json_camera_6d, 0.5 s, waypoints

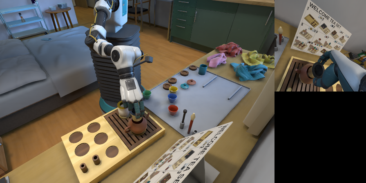R -3 74 637, 4 78 63, 29 59 -75, 52, tips 14 12 124, 24 78 125, 6 79 126, -10 42 59, -22 41 53. Base. Camera 631, -4 -77 -63
{"arm": {"position": [-0.003, 0.074, 0.637], "rotation": [0.955, -0.218, 0.201, 0.293, 0.593, -0.750], "gripper": 0.052, "thumb": [0.014, 0.012, 0.124], "index": [0.024, 0.078, 0.125], "middle": [0.006, 0.079, 0.126], "ring": [-0.010, 0.042, 0.059], "little": [-0.022, 0.041, 0.053]}, "base": [0.000, 0.000, 0.000]}

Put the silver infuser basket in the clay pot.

{"arm": {"position": [0.001, 0.095, 0.655], "rotation": [0.955, -0.188, 0.227, 0.295, 0.585, -0.755], "gripper": 0.037, "thumb": [0.014, 0.019, 0.124], "index": [0.024, 0.075, 0.126], "middle": [0.006, 0.075, 0.124], "ring": [-0.010, 0.041, 0.059], "little": [-0.021, 0.041, 0.053]}, "base": [0.000, 0.000, 0.000]}
